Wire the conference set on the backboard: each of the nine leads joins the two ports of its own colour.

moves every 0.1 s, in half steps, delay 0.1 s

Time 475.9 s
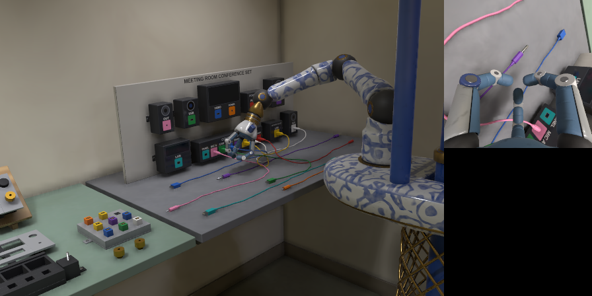C514 R504607641454582465415472544019t500482632i515509633m485509632e609530662

R486534484502488501500
R495520493502494501500
R498508499500498500500
hold
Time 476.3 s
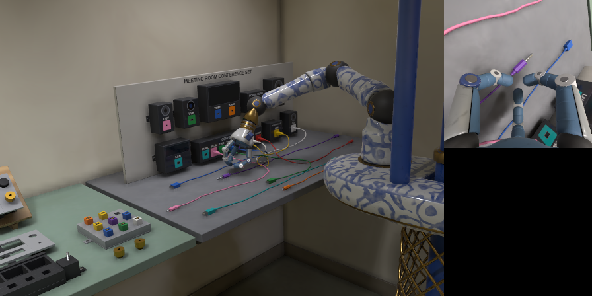C514 R502611639457582462412471539019t500482632i515509633m485509632e606534663

hold
hold
R499502497500498500500
R497504494500496500500
R496506491500496500500
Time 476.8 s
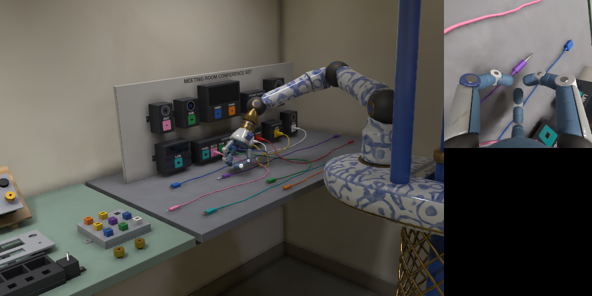C514 R502612638457582462412472538019t500482632i515509633m485509632e605535663

R496506491500496500500
R496506491500496500500
R495508493500496500500
R495508493500496500500
